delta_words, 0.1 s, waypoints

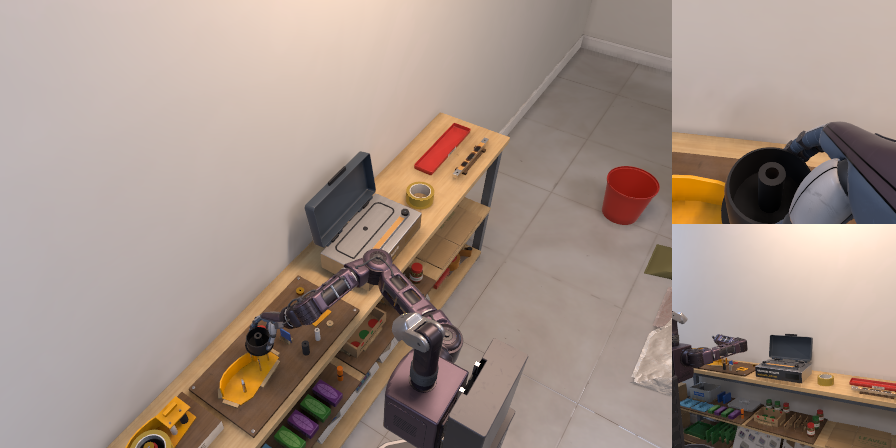R -269 1488 984, -44 83 -36, -62 1 78, 68, tips 12 0 105, 20 81 105, 5 80 105, -8 35 47, -19 35 43. Base. Camera 2390, -2 72 70, 100 3 0

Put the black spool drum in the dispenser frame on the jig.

R left 28 up 1 near 72 cw 1 close 15t501526499i499486501m500489500r500500500l500499501 B500501500
